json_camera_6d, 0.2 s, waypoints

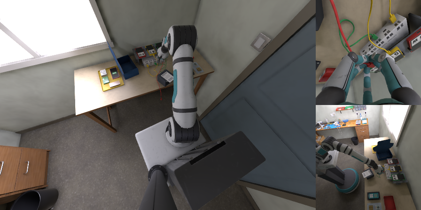R 33 -459 1010, -14 -4 99, -13 -99 -6, 16, tips 0 -11 144, 11 -3 144, 14 11 146, -15 13 146, -10 -3 144. Base. Camera 1666, 0 -46 -89
{"arm": {"position": [0.033, -0.459, 1.010], "rotation": [-0.981, 0.138, -0.138, -0.132, -0.990, -0.057], "gripper": 0.016, "thumb": [0.000, -0.011, 0.144], "index": [0.011, -0.003, 0.144], "middle": [0.014, 0.011, 0.146], "ring": [-0.015, 0.013, 0.146], "little": [-0.010, -0.003, 0.144]}, "base": [0.000, 0.000, 0.000]}

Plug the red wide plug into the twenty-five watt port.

{"arm": {"position": [0.031, -0.457, 1.019], "rotation": [-0.978, 0.142, -0.150, -0.135, -0.989, -0.057], "gripper": 0.001, "thumb": [0.000, -0.009, 0.143], "index": [0.006, -0.002, 0.142], "middle": [0.005, 0.006, 0.141], "ring": [-0.005, 0.007, 0.142], "little": [-0.006, -0.002, 0.142]}, "base": [0.000, 0.000, 0.000]}
